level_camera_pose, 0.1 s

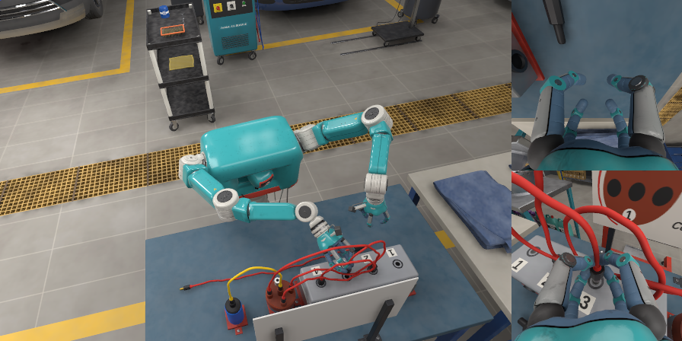R 230 1011 534, 57 39 -73, -73 64 -23, 14, tips 0 -8 119, 10 0 120, 0 20 124, -19 0 123. L 386 1120 787, 15 99 3, -83 11 54, 45, tips 0 29 123, 29 0 123, 0 -29 123, -29 0 123. Base. Camera 1213, -5 72 69, 100 6 0
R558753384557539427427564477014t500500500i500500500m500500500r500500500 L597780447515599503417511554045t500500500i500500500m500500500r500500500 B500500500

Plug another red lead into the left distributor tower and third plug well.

R558754384558539428427564476000t500523482i467500470m500454461r543500464
